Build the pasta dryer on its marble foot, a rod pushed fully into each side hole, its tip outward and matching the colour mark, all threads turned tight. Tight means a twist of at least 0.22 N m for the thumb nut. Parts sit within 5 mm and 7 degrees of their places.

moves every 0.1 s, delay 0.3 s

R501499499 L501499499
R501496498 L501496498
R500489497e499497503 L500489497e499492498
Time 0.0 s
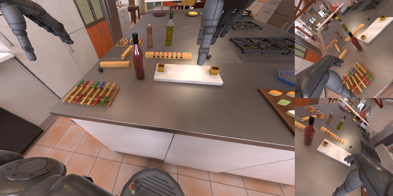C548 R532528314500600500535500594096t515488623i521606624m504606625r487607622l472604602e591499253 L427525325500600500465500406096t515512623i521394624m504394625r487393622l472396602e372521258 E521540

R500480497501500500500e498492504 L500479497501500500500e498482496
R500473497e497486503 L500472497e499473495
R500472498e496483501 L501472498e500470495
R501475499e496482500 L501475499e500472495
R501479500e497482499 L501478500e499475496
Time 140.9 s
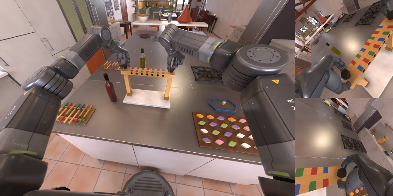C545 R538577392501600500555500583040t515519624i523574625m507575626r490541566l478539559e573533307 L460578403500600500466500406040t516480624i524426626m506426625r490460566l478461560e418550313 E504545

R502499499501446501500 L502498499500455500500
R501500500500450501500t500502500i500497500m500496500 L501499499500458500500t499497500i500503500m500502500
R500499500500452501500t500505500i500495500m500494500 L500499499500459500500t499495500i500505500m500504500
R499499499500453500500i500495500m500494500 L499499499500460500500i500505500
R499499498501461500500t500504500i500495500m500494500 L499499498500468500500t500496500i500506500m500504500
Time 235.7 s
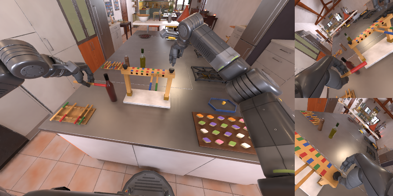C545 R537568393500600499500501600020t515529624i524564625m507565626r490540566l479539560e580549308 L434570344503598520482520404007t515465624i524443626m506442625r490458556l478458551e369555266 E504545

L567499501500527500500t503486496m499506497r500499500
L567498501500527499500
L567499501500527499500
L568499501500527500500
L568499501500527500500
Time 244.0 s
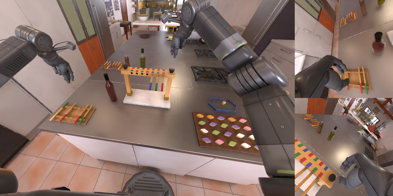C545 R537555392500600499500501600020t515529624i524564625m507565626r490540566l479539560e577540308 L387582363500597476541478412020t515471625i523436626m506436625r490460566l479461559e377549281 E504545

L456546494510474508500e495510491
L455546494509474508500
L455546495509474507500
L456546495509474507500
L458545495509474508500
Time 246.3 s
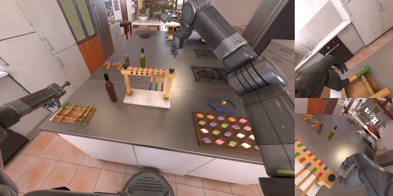C545 R538555393500600499500501600020t515529624i524564625m507565626r490540566l479539560e577540308 L338633360481598503597519485020t515471625i523436626m506436625r490460566l479461559e376567278 E504545

L501523498500499501500
L501519499e507507508
L501512499
L502504499
L501500498
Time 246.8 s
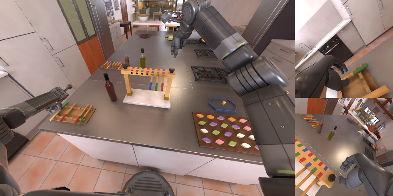C545 R538555393500600499500501600020t515529624i524564625m507565626r490540566l479539560e577540308 L338641360481598502597519487020t515471625i523436626m506436625r490460566l479461559e378570280 E504545

hold
Lt500496500i500504500m501503500
Lt500494500i500507500m501505500
Lt500494500m500505500
Lt500494499i500507499m500505500
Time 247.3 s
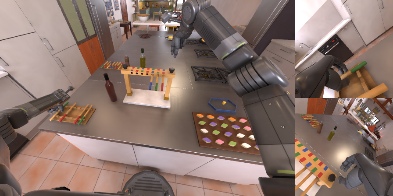C545 R538555393500600499500501600020t515529624i524564625m507565626r490540566l479539560e577540308 L338643360481598502597519487020t515471625i523436626m506436625r490460566l479461559e379571281 E504545

Lt500499499i500502499m500505500
Lt501496499i500503499m500501499
Lt501490497i499504498m499502498r500500499l500500499
Lt502485495i499506498m499504497r500500497l501500497
Lt502485495i499507497m500506497
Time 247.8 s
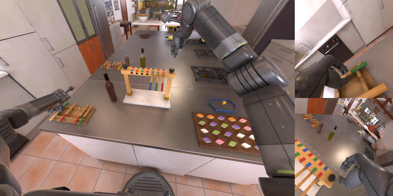C545 R538555393500600499500501600020t515529624i524564625m507565626r490540566l479539560e577540308 L338644360481598502597519487009t514467625i524443626m507443626r490460566l479461559e379571281 E504545

Li499507498r500500497l501499497
Li498508498r500500497l500500498
Ll500500498
Lr500500497l500500498
hold
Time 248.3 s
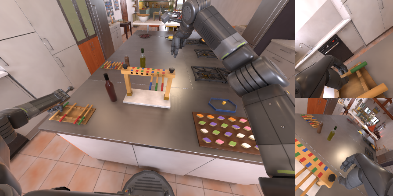C545 R538555393500600499500501600020t515529624i524564625m507565626r490540566l479539560e577540308 L338644360481598502597519487007t515464624i524443626m507442625r490460562l479460556e379571281 E504545

Lt501493498i499504499m499503499r500500499
Lt500499500i501500500m500501500r500500502l500500501
Lt500501500i500499500m500499500r500500502
Lt500501500i500498500m500498500r500500501
Lt500502500i499498500m500497500
Lt500502500i500497500m500497500
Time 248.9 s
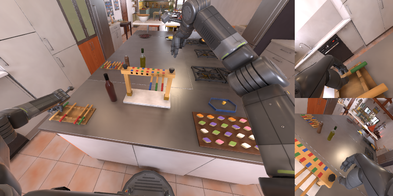C545 R538555393500600499500501600020t515529624i524564625m507565626r490540566l479539560e577540308 L338643360481598502597519487009t515466625i524442626m507442625r491460560l479460554e379571281 E504545

Lt500504500i500494500m500497500r500500502l500500502
Lt500503500i500495499m500497500l501501502
Li500497499l501501503
Lr500500502l500500502
Ll500500502
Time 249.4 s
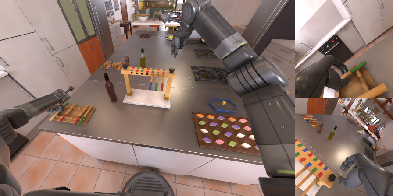C545 R538555393500600499500501600020t515529624i524564625m507565626r490540566l479539560e577540308 L338644360481598502597519487017t515469625i524437626m507437625r491460562l479460556e379571281 E504545

Li500501500r499500502
Lr499500502l500500501
L501497499l500500501
Lt501494500i500505500m500505500
hold
Li500505500m499505500
Lt500497500i500505500m499505500
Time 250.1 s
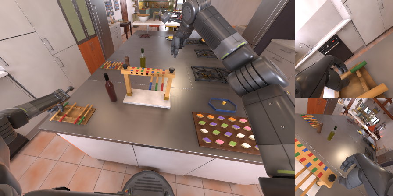C545 R538555393500600499500501600020t515529624i524564625m507565626r490540566l479539560e577540308 L338643360481598502597519487019t514470625i524436625m507436625r490460566l479461559e379571281 E504545

Lt500500499i500505500m500505500
Lt500497499i500501499m500501499
Lt501491497i499502498m500502498r500500499l500500499
Lt501485495i499503498m500503497r500500497l501500497
Lt501485495i499505498m500505497
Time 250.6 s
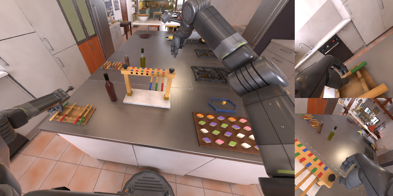C545 R538555393500600499500501600020t515529624i524564625m507565626r490540566l479539560e577540308 L338643360481598502597519487009t515467625i524443626m506443626r490460566l479461560e379571281 E504545

Lt501487496i499506498r500500497l501499497
Lm499506498r500500497l501499497
hold
Lr500499497l500500498
L501497499
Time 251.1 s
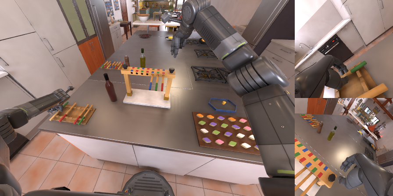C545 R538555393500600499500501600020t515529624i524564625m507565626r490540566l479539560e577540308 L338643360481598502597519487007t515464624i524442625m507442625r490460562l479461556e379571281 E504545

L501492499r500499497l500500498
L502485498
L507475496500503500500
L516468495500508500500r500499499l500499499
L531466490500517500500
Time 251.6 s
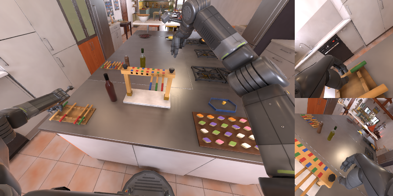C545 R538555393500600499500501600020t515529624i524564625m507565626r490540566l479539560e577540308 L338642360481598502597519487007t515464624i524442625m506442625r490459558l479460553e378570281 E504545

L547470486500526500500
L558473481500532500500r500499499l500499499
L563475480500534500500
L565476480500536500500
R501500499 L566477481500536500500
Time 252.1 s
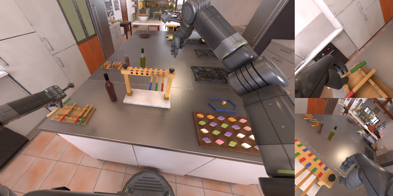C545 R538555393500600499500501600020t515529624i524564625m507565626r490540566l479539560e577540308 L355626355482598509587520456007t515464624i524442625m506442625r490458557l478459552e369561265 E504545

L566477483500536500500
L566476485499536500500
L565475490499537499500
L566475496500537499500
L567475500500537499500
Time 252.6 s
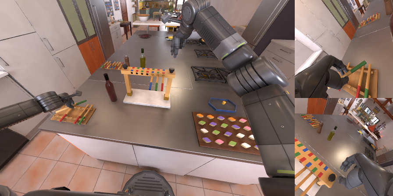C545 R538555393500600499500501600020t515529624i524564625m507565626r490540566l479539560e577540309 L384616348488598517551521417007t515464624i524442625m506442625r490458556l478458551e364557252 E504545

L567475503500536500500
L567474504500536500500e504500523
L567474504500536500500e506499529
L567474503500536500500e509499534
L567475503500536500500e512499539
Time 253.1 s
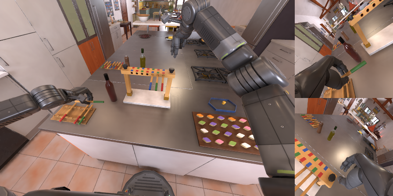C545 R538555393500600499500501600020t515529624i524564625m507565626r490540566l479539560e576540309 L417604347500598520492520402007t515464624i524442625m506442625r490458556l478458551e364556252 E504545

L566474503500536500500e517496544
L565474503500536500500
L566474503500536500500
L567475504500536500500
L564475506500535500500
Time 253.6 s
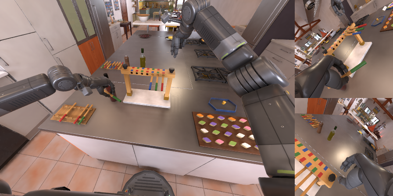C545 R538555393500600499500501600020t515529624i524564625m507565626r490540566l479539560e576540309 L454590349512598515432519430007t515464624i524442625m506442625r490458556l478458551e372554275 E504545

L558478510500535500500
L542483522500533500500
L527490533500531500500
L512501537501526499500e552502533
L504511534501521499500
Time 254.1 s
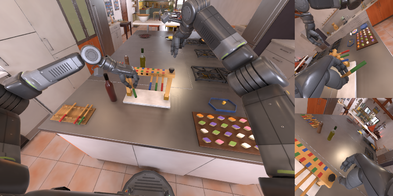C545 R537555393500600499500501600020t515529624i524564625m507565626r490540566l479539560e576540308 L481580353518598506405519477007t515464624i524442625m506442625r490458556l478458551e389553296 E504545

L498516523501513500500
L498516510
L499510502
L499504499
hold
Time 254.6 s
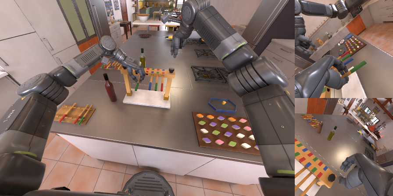C545 R537555392500600499500501600020t515529624i524564625m507565626r490540566l479539560e576540308 L486583368519598499403519513007t515464624i524442625m506442625r490458556l478458551e412555311 E504545

L500499499
hold
hold
L501499501500502500500
L501499503
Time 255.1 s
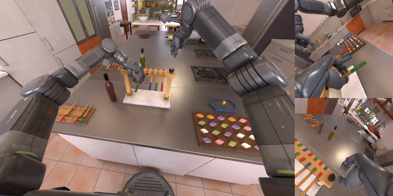C545 R537555392500600499500501600020t515529624i524564625m507565626r490540566l479539560e576540308 L486585369519598500403519512007t515464624i524442625m506442625r490458556l478458551e413557312 E504545

L501499504500502500500
L501499505
L502499505
L502499504
L501499504
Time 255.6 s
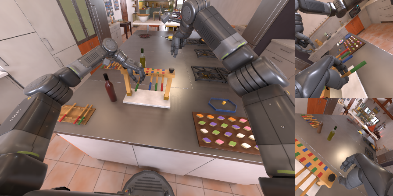C545 R537555392500600499500501600020t515529624i524564625m507565626r490540566l479539560e576540308 L486586370519598499403519515007t515464624i524442625m506442625r490458556l478458551e415557312 E504545

L501499505
L501499505t501489497m500507497r499499500
L501499505
L501499504
L501499504
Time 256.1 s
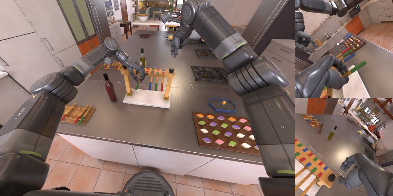C545 R537555392500600499500501600020t515529624i524564625m507565626r490540566l479539560e576540308 L486586374519598499403519515007t515464624i524442625m506442625r490458556l478458551e419556314 E504545

L501498504
L501498505
L502499505
hold
hold
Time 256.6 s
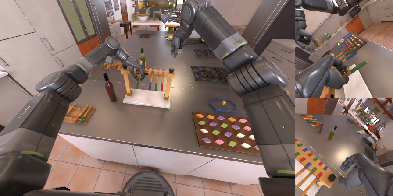C545 R537555392500600499500501600020t515529624i524564625m507565626r490540566l479539560e576540308 L487586377519598499403519515007t515465624i524442625m507442625r489457556l478458551e423555315 E504545

L500498498
hold
hold
L500499498
hold
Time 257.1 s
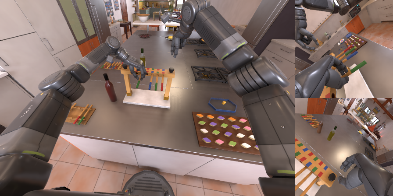C545 R537555392500600499500501600020t515529624i524564625m507565626r490540566l479539560e576540308 L487586378519598499403519515007t515465624i524442625m507443625r489457556l478458551e425555316 E504545

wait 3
L499499498
L499500498
hold
L500499498
hold
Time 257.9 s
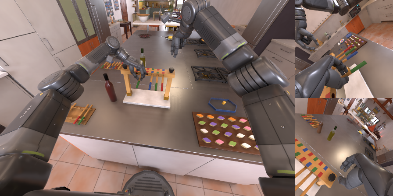C545 R537555392500600499500501600020t515529624i524564625m507565626r490540566l479539560e576540308 L487586378519598499403519515007t515465624i524442625m507442625r489457556l478458551e425555316 E504545

hold
Lt501491497i499504499m499504498
Lt500497499i500501499m500502499
Lt500501500i500499500m500499500
Lt500501500i500499500
Lt500502500i500498500m500498500
Lt500502500i500497500m500498500
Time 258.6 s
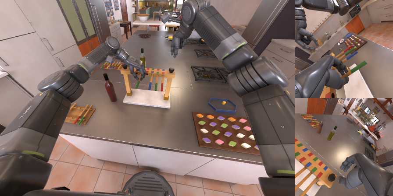C545 R537555392500600499500501600020t515529624i524564625m507565626r490540566l479539560e576540308 L487586377519598499403519515009t515465624i524442625m506442625r489457556l478458551e425555315 E504545

Lt500504500i500496500m500496500r500500501l500500501
Lm500496500r500502503l501502504
Lr500501503l500501503
Li500499500r500502506l501502505
Lr500500504l500500503
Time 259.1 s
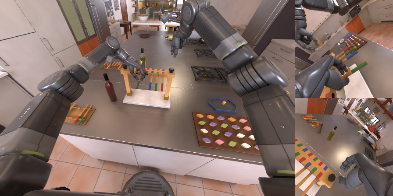C545 R537555392500600499500501600020t515529624i524564625m507565626r490540566l479539560e576540308 L487586377519598499403519515016t515469624i524438625m506438625r490457557l478458552e425555315 E504545

Lr500500504l500500503
Lr500500502l501500502
Lr500500502l501500502
L500497498
L500493498r500501501l500500501
L500486498500499500500
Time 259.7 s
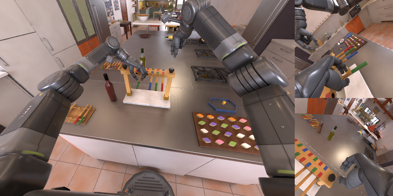C545 R537555392500600499500501600020t515529624i524564625m507565626r490540566l479539560e576540308 L487586377519598499403519515019t515471624i524436625m507436625r490459564l478460558e425555315 E504545

L500473498500496500500r500501501
L498462498500492500500e493479498
L489459496500482500500
L477465492500472500500
L459478487500465500500
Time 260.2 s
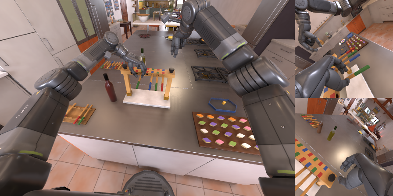C545 R537555392500600499500501600020t515529624i524564625m507565626r490540566l479539560e576540308 L487579377519598499403519511019t515471624i524436625m507436625r490460566l478460559e424553315 E504545

L446489483500462499500
L439497481500460499500e432495452
L438499480500460499500
L440498480500461499500
L440498481499461499500
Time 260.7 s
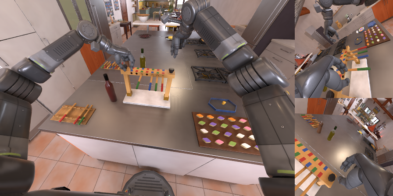C545 R537555392500600499500501600020t515529624i524564625m507565626r490540566l479539560e577541308 L469567373516598510410519460019t515471624i524436625m506436625r490460566l478460559e399547304 E504545

L441499482499460500500
L442501483499460500500
L445510484500460500500
L452521486500460500500
L460537488499460500500
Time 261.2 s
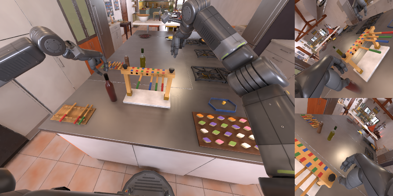C545 R538555393500600499500501600020t515529624i524564625m507565626r490540566l479539560e577540308 L437567364508598518457520412019t515471624i524436625m506436625r490460566l478460559e375545279 E504545

L468548491499460500500e498506496
L472556492499460500500e502508506
L473556493500460501500e506509514
L473557492500460501500e508513520
L472557492500460500500
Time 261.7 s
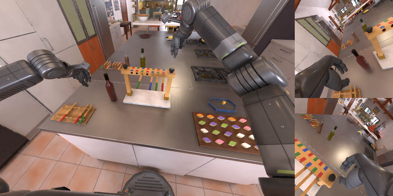C545 R538555393500600499500501600020t515529624i524564625m507565626r490540566l479539560e577540309 L415583359495598519524519405019t515471624i524436625m506436625r490460566l478460559e369548268 E504545

L473557492499460500500
L473557492499460500500
L474555493500461501500
L475550493500464501500e518518524
L481538494500473500500e514514517
